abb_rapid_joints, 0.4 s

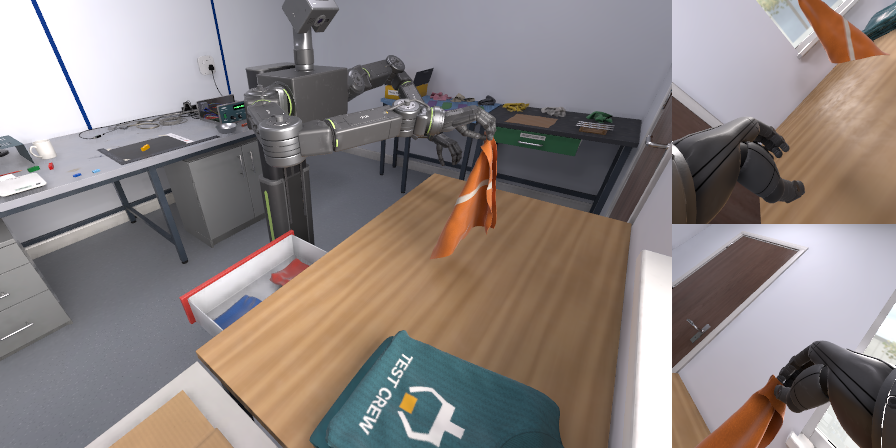R joints 88 37 -85 100 14 -32 75, 656 -12 1166, 64 39 -66, 57 34 75, 0, tips 12 38 102, 17 49 105, 4 49 104, -11 45 102, -23 47 92. L joints 32 98 -68 120 -29 -11 112, 442 381 922, 36 -10 -93, -89 24 -38, 40, tips 12 -13 105, 17 -66 106, 3 -66 105, -11 -67 102, -23 -68 92. Torso joints 741. Base. Camera 863 -822 1412, -54 64 -54, 77 63 -3
T_ROB_R: MoveAbsJ [87.5,36.7,-84.7,99.5,13.7,-32.5,75.2], vmax, fine, tool0;
T_ROB_R: g_MoveTo 0.0;
T_ROB_R: Set_thumb [12.3,37.6,101.9];
T_ROB_R: Set_index [16.9,48.9,104.6];
T_ROB_R: Set_middle [3.5,49.4,104.3];
T_ROB_R: Set_ring [-10.5,45.3,102.0];
T_ROB_R: Set_little [-23.1,47.1,91.7];
T_ROB_L: MoveAbsJ [31.6,98.1,-68.0,120.2,-28.9,-11.2,112.2], vmax, fine, tool0;
T_ROB_L: g_MoveTo 40.2;
T_ROB_L: Set_thumb [12.5,-12.8,104.6];
T_ROB_L: Set_index [17.4,-65.6,105.5];
T_ROB_L: Set_middle [3.4,-65.7,105.4];
T_ROB_L: Set_ring [-10.8,-66.9,102.1];
T_ROB_L: Set_little [-22.5,-68.3,91.6];
Set_torso [741.4];
Set_base [0.0,0.0,0.0];

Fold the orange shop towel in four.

T_ROB_R: MoveAbsJ [88.5,29.1,-84.0,92.7,15.1,-27.1,73.4], vmax, fine, tool0;
T_ROB_R: Set_thumb [14.3,46.7,98.1];
T_ROB_R: Set_index [16.7,40.7,101.6];
T_ROB_R: Set_middle [4.0,47.7,103.7];
T_ROB_R: Set_ring [-10.5,45.3,102.1];
T_ROB_R: Set_little [-23.1,47.2,91.7];
T_ROB_L: Set_thumb [12.3,-12.4,104.6];
T_ROB_L: Set_index [17.4,-65.8,105.5];
T_ROB_L: Set_middle [3.4,-66.5,105.4];
T_ROB_L: Set_ring [-10.8,-66.7,102.0];
T_ROB_L: Set_little [-22.6,-68.1,91.6];
